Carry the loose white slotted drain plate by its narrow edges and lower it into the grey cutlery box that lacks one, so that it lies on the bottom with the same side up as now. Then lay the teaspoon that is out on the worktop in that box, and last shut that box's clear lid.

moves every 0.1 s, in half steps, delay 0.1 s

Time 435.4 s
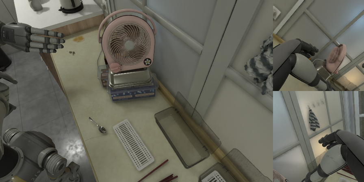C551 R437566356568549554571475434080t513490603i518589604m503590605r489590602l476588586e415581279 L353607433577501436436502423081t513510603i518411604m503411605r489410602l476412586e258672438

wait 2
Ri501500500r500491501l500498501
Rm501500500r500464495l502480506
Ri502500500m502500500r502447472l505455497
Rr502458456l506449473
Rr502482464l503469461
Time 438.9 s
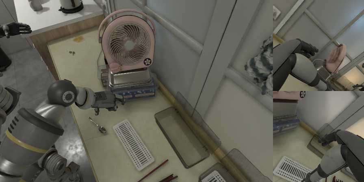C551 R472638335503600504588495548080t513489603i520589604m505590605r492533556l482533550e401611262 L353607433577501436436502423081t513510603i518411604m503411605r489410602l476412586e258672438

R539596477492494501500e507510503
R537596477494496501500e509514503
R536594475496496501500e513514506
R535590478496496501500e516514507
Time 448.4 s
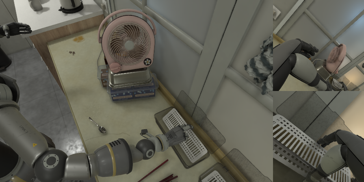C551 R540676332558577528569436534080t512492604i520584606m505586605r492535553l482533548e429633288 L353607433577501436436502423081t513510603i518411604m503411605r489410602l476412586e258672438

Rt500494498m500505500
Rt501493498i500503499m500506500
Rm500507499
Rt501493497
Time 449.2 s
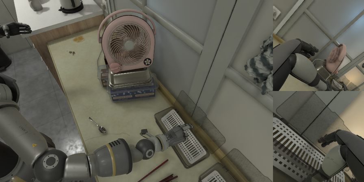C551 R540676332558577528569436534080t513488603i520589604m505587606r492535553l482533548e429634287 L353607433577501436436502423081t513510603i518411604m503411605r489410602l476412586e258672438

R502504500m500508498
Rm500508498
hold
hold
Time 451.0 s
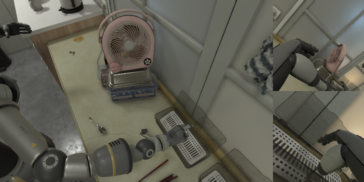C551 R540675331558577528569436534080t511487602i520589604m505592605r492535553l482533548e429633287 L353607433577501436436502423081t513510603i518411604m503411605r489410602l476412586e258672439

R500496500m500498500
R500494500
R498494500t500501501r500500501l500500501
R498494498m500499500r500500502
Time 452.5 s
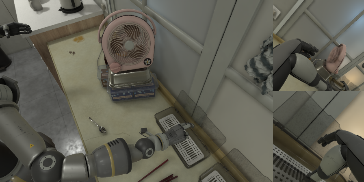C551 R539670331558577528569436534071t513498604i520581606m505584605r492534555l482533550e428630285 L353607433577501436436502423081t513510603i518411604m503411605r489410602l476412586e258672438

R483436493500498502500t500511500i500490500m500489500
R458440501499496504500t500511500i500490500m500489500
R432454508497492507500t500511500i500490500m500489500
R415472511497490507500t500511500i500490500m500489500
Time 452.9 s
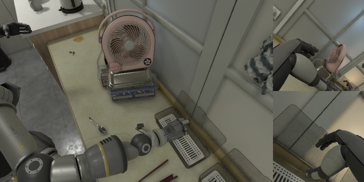C551 R530658331555579529570438537044t513512604i520568606m505570605r492534555l482533550e422620277 L353607433577501436436502423081t513510603i518411604m503411605r489410602l476412586e258672438

R405492516495488509500t500506500i500489500m500489500
R403504517495488509500i500494500m500495500
R404506519495488509500t500503500i500496500m500495500
R404508519496488511500t500499500m500499500
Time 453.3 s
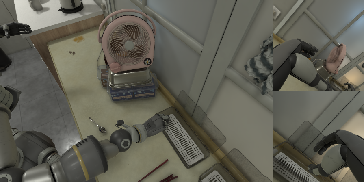C551 R511657334548582530570443544029t513518604i520559606m505561605r492534555l482533550e409617267 L353607433577501436436502423081t513510603i518411604m503411605r489410602l476412586e258672438

R404514519496488511500t500508499i500494499m500495499l501500500
R404516519497490509500t500501500i500499500m500499500e447500475
R405518516497490509500t500503500i500499500m500498500e447502477
R406520518496488511500t500499500i500502500m500501500e452496480
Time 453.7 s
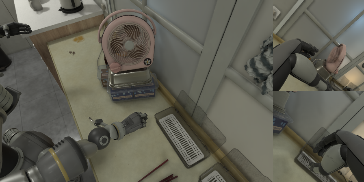C551 R490660338540586531570449551022t513522604i520556605m505557605r492534555l482533550e398616261 L353607433577501436436502423081t513510603i518411604m503411605r489410602l476412586e258672439

R406524518496488511500i500502500e456494483
R408528518495488509500t500499500e457496485
R410530518495488509500
R410534518496490511500
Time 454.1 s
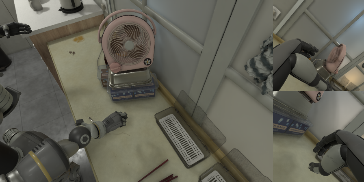C551 R469665342531590531568456558024t513521604i520558605m505558605r492533555l482533550e388616258 L353607433577501436436502423081t513510603i518411604m503411605r489410602l476412586e258672438

R411536515498490511500
R421532514497490509500e470496493
R435528513497490507500e487478496
R453520510497494505500e500474500
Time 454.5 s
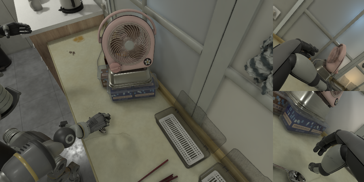C551 R448673346522593531566463565024t513521604i520558605m505558605r492533555l482533550e381616256 L353607433577501436436502423081t513510603i518411604m503411605r489410602l476412586e258672438

R469514507499496504500e502480500
R484506503e502490500
Re502494500
hold
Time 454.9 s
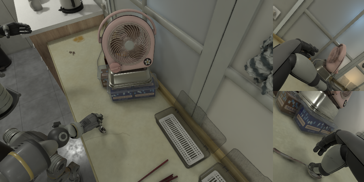C551 R444675346520593531566464566024t513521604i520558605m505558605r492533555l482533550e381613256 L353607433577501436436502423081t513510603i518411604m503411605r489410602l476412586e258672438

hold
hold
R500514502
R500526502
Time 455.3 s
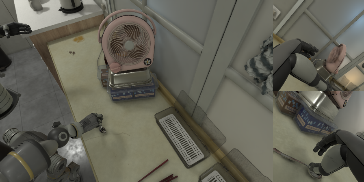C551 R444676347520593531566464566024t513521604i520558605m505558605r492533555l482533550e381614256 L353607433577501436436502423081t513510603i518411604m503411605r489410602l476412586e258672438

R500530502
R498530502
R498526500
R500520500
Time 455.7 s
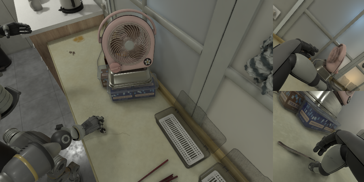C551 R444683347520593531566464566024t513521604i520558605m505558605r492533555l482533550e381621257 L353607433577501436436502423081t513510603i518411604m503411605r489410602l476412586e258672438

R500510500
hold
Rt500498501
Rt500497501
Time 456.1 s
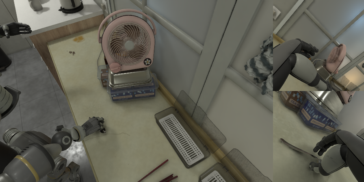C551 R444683347519593531566464567022t513523604i520558605m505558605r492533555l482533550e381621257 L353607433577501436436502423081t513510603i518411604m503411605r489410602l476412586e258672438

Rt500499501i500498500m500499500
R502506502t500503501i500494500m500496501
hold
Rt500503500i500494500m500495500
Rt500504500i500494500m500494500
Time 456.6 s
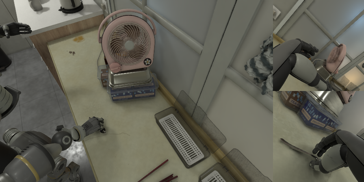C551 R444684347519593531566464567013t513527604i520552606m505554606r492533555l482533550e381621257 L353607433577501436436502423081t513510603i518411604m503411605r489410602l476412586e258672438

Rt500504500i500494500m500494500
Ri500494500m500494500
Rt499503500i500494499m500494499
Rt499504500m500494499
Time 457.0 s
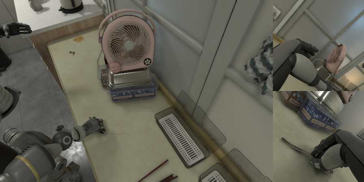C551 R444684347519593531566464567002t513531604i520545606m505546606r492533555l482533550e381622257 L353607433577501436436502423081t513510603i518411604m503411605r489410602l476412586e258672438

Rt499501499i499498499m500499499
Rt500501499m500500499r500500499l500500499
Rt500502500i500497500m500499500r500501498
Rt500502500l500500498
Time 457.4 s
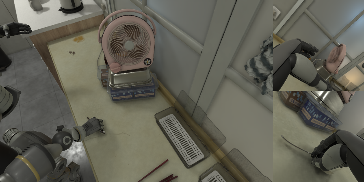C551 R444684347520593531566464566000t513533604i520543606m506544605r492534554l482533549e381622257 L353607433577501436436502423081t513510603i518411604m503411605r489410602l476412586e258672438

hold
Rt500503499i499497499m500498499r500500499
R500498500
R500488500
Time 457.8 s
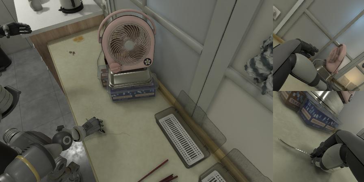C551 R444684347520593531566464566000t512533604i520541605m506543605r492534553l482533547e381622257 L353607433577501436436502423081t513510603i518411604m503411605r489410602l476412586e258672438

R504476499t501503499
R522470496498502500500
R541466493496506503500e527464505
R561462487497510505500
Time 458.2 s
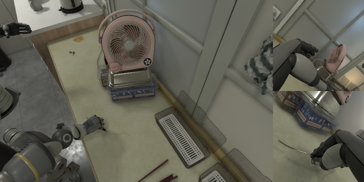C551 R449678346519594529567466565000t513534604i520541605m506543605r492534553l482533547e385615257 L353607433577501436436502423081t513510603i518411604m503411605r489410602l476412586e258672439

R575456485495512505500
R581454486495512505500
R585458485497512505500
R587464485497512505500
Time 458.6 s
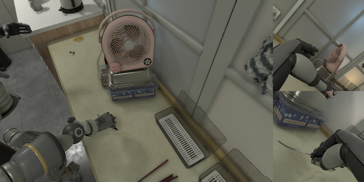C551 R466668343518595525574471560000t513534604i520541605m506543605r492534553l482533547e397600262 L353607433577501436436502423081t513510603i518411604m503411605r489410602l476412586e258672439

R588468483496512503500
R590474482496512503500
R592480482498510502500
R592486482498510500500
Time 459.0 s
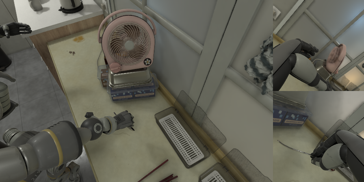C551 R489662338517596521580474554000t513534604i520541605m506543605r492534553l482533547e410586273 L353607433577501436436502423081t513510603i518411604m503411605r489410602l476412586e258672439

R590490482498510500500
R590492482500510500500
R592496482500508498500
R592498480501508496500
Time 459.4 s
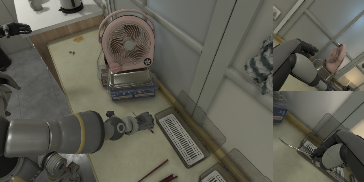C551 R509661335519596519584474548000t513534604i520541605m506543605r492534553l482533547e423576291 L353607433577501436436502423081t513510603i518411604m503411605r489410602l476412586e258672439

R592500480501508494500
R594504480503508493500
R592506482505506491500
R586506483505506491500
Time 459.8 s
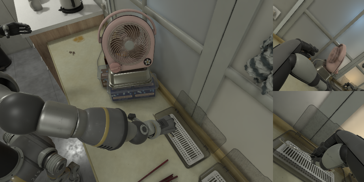C551 R527661331524595521585469544000t513534604i520541605m506543605r492534553l482533547e435583302 L353607433577501436436502423081t513510603i518411604m503411605r489410602l476412586e258672439

R576504483503506491500
R556504486503504493500
R537504492501504496500
R517500495
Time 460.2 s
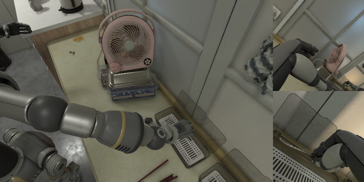C551 R540663328528593522585465540000t513534604i520541605m506543605r492534553l482533547e441592307 L353607433577501436436502423081t513510603i518411604m503411605r489410602l476412586e258672439

R506500499
R502498500502500498500
R500500500
R498500500500500500500
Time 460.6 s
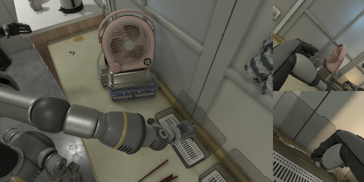C551 R541662328529593522585464539000t513534604i520541605m506543605r492534553l482533547e441593307 L353607433577501436436502423081t513510603i518411604m503411605r489410602l476412586e258672439

R498502500
R502512502
R505528503
R505546503
